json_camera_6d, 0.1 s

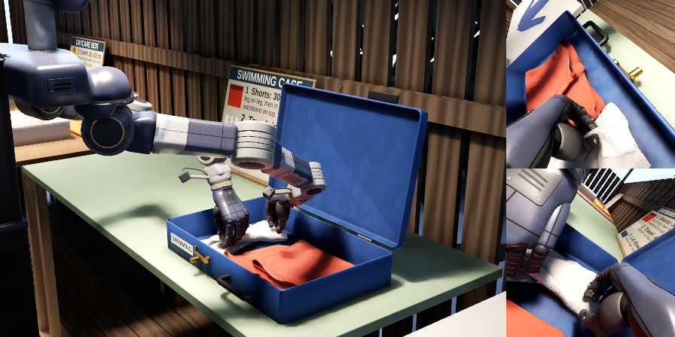R 64 160 1798, -9 88 46, -43 -45 78, 19, tips 15 31 124, 21 65 125, 4 66 125, -13 65 121, -28 67 110. L -77 191 1735, -11 89 44, -59 -42 69, 3, tips 16 -42 122, 20 -61 126, 4 -59 125, -12 -54 122, -28 -56 109. Base. Camera 716, -1 -96 -28
{"right": {"position": [0.064, 0.160, 1.798], "rotation": [-0.897, 0.131, -0.421, -0.433, -0.448, 0.782], "gripper": 0.019, "thumb": [0.015, 0.031, 0.124], "index": [0.021, 0.065, 0.125], "middle": [0.004, 0.066, 0.125], "ring": [-0.013, 0.065, 0.121], "little": [-0.028, 0.067, 0.110]}, "left": {"position": [-0.077, 0.191, 1.735], "rotation": [-0.798, 0.180, -0.575, -0.591, -0.415, 0.692], "gripper": 0.003, "thumb": [0.016, -0.042, 0.122], "index": [0.020, -0.061, 0.126], "middle": [0.004, -0.059, 0.125], "ring": [-0.012, -0.054, 0.122], "little": [-0.028, -0.056, 0.109]}, "base": [0.000, 0.000, 0.000]}

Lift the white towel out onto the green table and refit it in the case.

{"right": {"position": [0.062, 0.170, 1.796], "rotation": [-0.902, 0.126, -0.412, -0.419, -0.484, 0.769], "gripper": 0.013, "thumb": [0.016, 0.037, 0.122], "index": [0.021, 0.060, 0.125], "middle": [0.004, 0.063, 0.125], "ring": [-0.013, 0.065, 0.121], "little": [-0.028, 0.067, 0.110]}, "left": {"position": [-0.077, 0.191, 1.735], "rotation": [-0.798, 0.180, -0.575, -0.591, -0.415, 0.691], "gripper": 0.000, "thumb": [0.018, -0.062, 0.113], "index": [0.020, -0.043, 0.119], "middle": [0.005, -0.052, 0.122], "ring": [-0.013, -0.054, 0.122], "little": [-0.028, -0.056, 0.109]}, "base": [0.000, 0.000, 0.000]}
